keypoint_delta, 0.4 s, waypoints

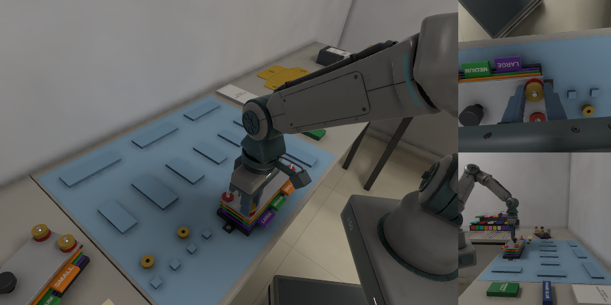R 85 455 381, 0 100 0, -63 0 -78, 25. Base. Camera 543, 5 63 77, 100 -9 0

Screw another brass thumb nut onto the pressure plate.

R501500501483500523516500475 B500500500
